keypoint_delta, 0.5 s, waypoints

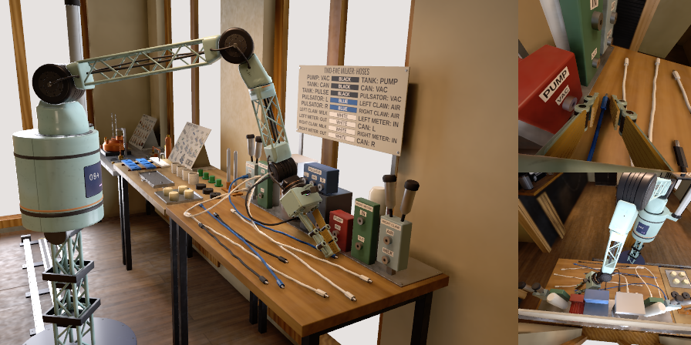R 261 610 1398, 49 71 -51, -72 0 -69, 28. Base. Camera 639, 1 24 97, 100 -2 0

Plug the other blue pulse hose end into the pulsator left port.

R500499500480501481520501520 B500500500
